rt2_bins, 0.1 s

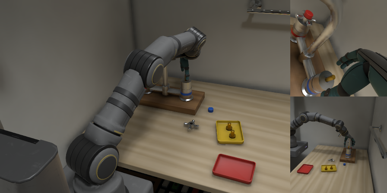R 661 -29 149, 0 0 -100, 87 50 0, 64, tips 13 1 105, 18 77 105, 3 78 105. Base. Camera -385 -404 763, 74 40 -54, 43 -90 -8

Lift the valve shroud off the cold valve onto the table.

0 128 128 121 128 128 128 115 128 130 128 128 125 128 128 125 128 128 128 128
